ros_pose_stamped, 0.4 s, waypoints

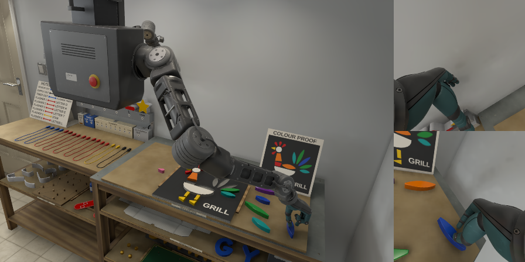R 139 -782 48, -1 0 -100, 53 -85 0, 5, tips 15 32 124, 16 61 125, 6 44 75, -10 40 66. L 541 61 481, 0 0 -100, -100 0 0, 96, tips 15 12 123, 21 -106 124, 4 -106 125, -13 -107 122. Base. Camera -760 -721 737, 85 35 -38, 41 -91 7
right_pose: {position: {x: 0.1393, y: -0.7824, z: 0.0483}, orientation: {x: 0.962, y: 0.274, z: -0.003, w: 0.001}}
right_gripper: {position: 0.0049}
right_thumb: {thumb_x: 0.0148, thumb_y: 0.0324, thumb_z: 0.1243}
right_index: {index_x: 0.0155, index_y: 0.0607, index_z: 0.1251}
right_middle: {middle_x: 0.0060, middle_y: 0.0439, middle_z: 0.0748}
right_ring: {ring_x: -0.0098, ring_y: 0.0400, ring_z: 0.0662}
left_pose: {position: {x: 0.5405, y: 0.0611, z: 0.4814}, orientation: {x: 0.707, y: -0.707, z: 0.000, w: 0.000}}
left_gripper: {position: 0.0960}
left_thumb: {thumb_x: 0.0151, thumb_y: 0.0120, thumb_z: 0.1231}
left_index: {index_x: 0.0211, index_y: -0.1057, index_z: 0.1242}
left_middle: {middle_x: 0.0040, middle_y: -0.1062, middle_z: 0.1253}
left_ring: {ring_x: -0.0125, ring_y: -0.1069, ring_z: 0.1216}
base: {forward: 0.0000, left: 0.0000, turn_left: 0.000}

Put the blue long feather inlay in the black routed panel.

right_pose: {position: {x: 0.1414, y: -0.7859, z: 0.0610}, orientation: {x: 0.962, y: 0.274, z: -0.003, w: 0.001}}
right_gripper: {position: 0.0056}
right_thumb: {thumb_x: 0.0150, thumb_y: 0.0320, thumb_z: 0.1245}
right_index: {index_x: 0.0151, index_y: 0.0617, index_z: 0.1255}
right_middle: {middle_x: 0.0059, middle_y: 0.0437, middle_z: 0.0749}
right_ring: {ring_x: -0.0098, ring_y: 0.0399, ring_z: 0.0664}
left_pose: {position: {x: 0.5407, y: 0.0611, z: 0.4814}, orientation: {x: 0.707, y: -0.707, z: 0.000, w: 0.000}}
base: {forward: 0.0000, left: 0.0002, turn_left: 0.000}
